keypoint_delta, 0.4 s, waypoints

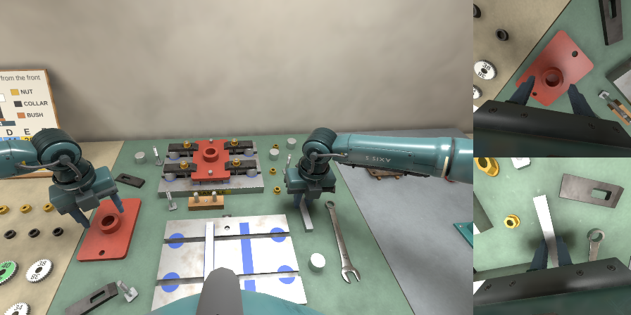R 178 528 375, 0 100 1, 100 0 7, 18. L -319 480 307, 0 100 0, 84 0 55, 66. Base. Camera 1404, 0 69 72, 100 0 0

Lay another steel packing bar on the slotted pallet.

R488455487509499502489500500 L500500500
